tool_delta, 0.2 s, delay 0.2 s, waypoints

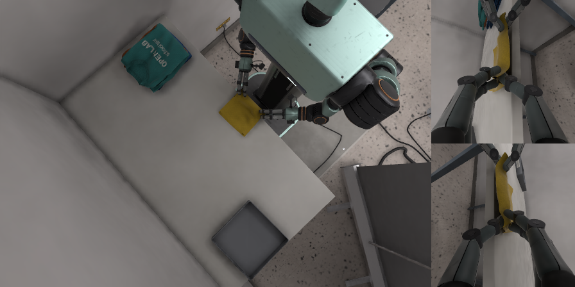R 124 1299 361, -8 30 -95, -28 -92 -26, 0, tips 0 -2 145, 12 8 149, -12 16 143. L 212 1299 267, -96 28 6, 29 92 26, 0, tips 0 0 145, 12 -11 148, -12 -15 142. Base. Camera 1322, 0 99 10, 100 0 0

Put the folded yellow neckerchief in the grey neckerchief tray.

R500533501506501505500t500516492i500480491m500502502 L494464505495504495500t500474481i500531486m500504499 B500500500
